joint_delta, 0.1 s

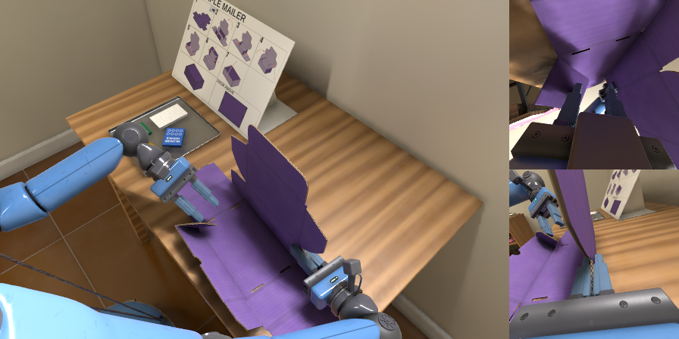R joints 22 20 50 76 -102 67, 514 -162 55, 10 98 -15, 99 -11 0, 6. L joints -1 -12 110 52 -79 69, 416 39 75, 26 -78 -57, 85 -9 51, 40. Torso joints 657. Base. Camera 203 -388 774, 41 49 -77, 76 -64 0

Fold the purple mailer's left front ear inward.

R497495516483507508494 L581535475522409481460 B500500500
